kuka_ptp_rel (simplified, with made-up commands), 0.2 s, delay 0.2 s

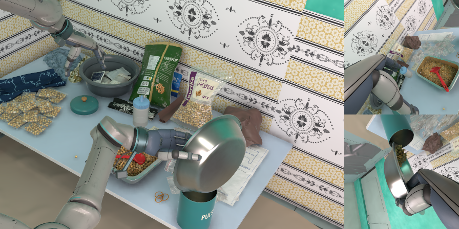R joints 71 42 104 102 -151 -91 -17, 689 -205 334, 68 -72 14, 63 48 -61, 0, tips 14 41 121, 17 53 120, 4 52 123, -12 52 119, -28 63 107. L joints 165 -18 -18 117 66 -30 -41, 542 252 343, 0 0 -100, -100 -9 0, 93, tips 15 10 122, 21 -103 119, 4 -105 123, -13 -106 119, -28 -102 98. Torso joints 384. Camera 224 -919 1095, 38 70 -60, 91 -41 9

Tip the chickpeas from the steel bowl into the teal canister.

R: PTP_REL {A1 -0.11, A2 0.29, A3 -0.26, A4 -0.05, A5 -0.35, A6 0.47, A7 0.14}
